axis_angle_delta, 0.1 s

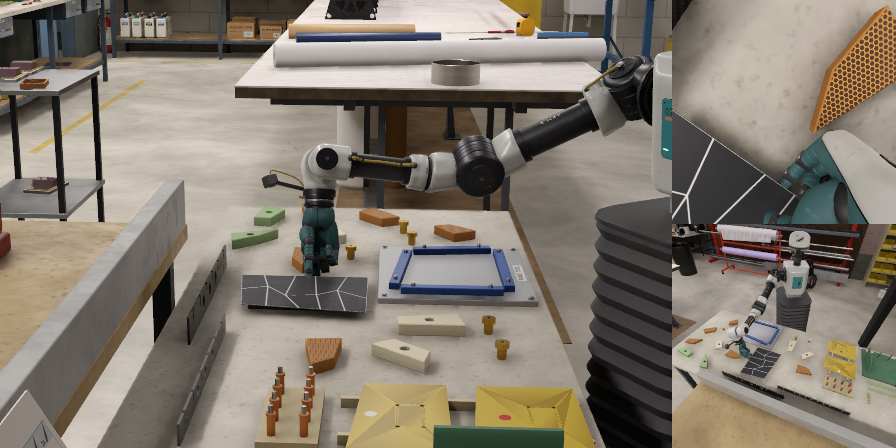R 602 -438 806, 42 73 -53, -27 -46 -85, 10, tips 15 29 125, 15 64 126, 6 43 74, -10 40 66, -21 40 59. Base. Camera 1512 1393 1473, -45 -85 -27, -88 47 1

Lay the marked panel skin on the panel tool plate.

position: 0.3 0.5 0.0; gripper: 0.9; thumb: 0.0 0.0 0.0; index: 0.0 0.0 0.0; middle: 0.0 0.0 0.0; ring: 0.0 0.0 0.0; little: 0.0 0.0 0.0
base: 0.0 0.0 0.0
